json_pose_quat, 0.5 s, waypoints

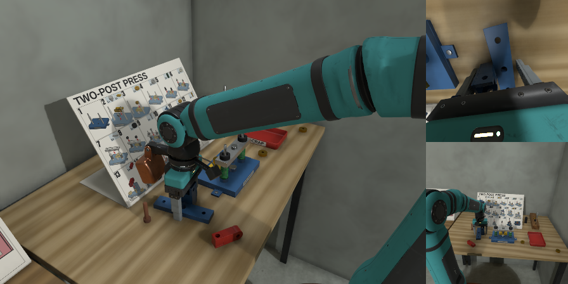R 444 -153 13, 0 0 -100, 12 99 0, 80. Camera 245 383 530, 20 -84 -51, -97 -24 1
{"arm": {"position": [0.444, -0.153, 0.013], "rotation": [0.001, 0.060, 0.998, -0.002], "gripper": 0.080}}

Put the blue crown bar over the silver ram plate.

{"arm": {"rotation": [0.000, 0.060, 0.998, 0.001], "gripper": 0.054}}
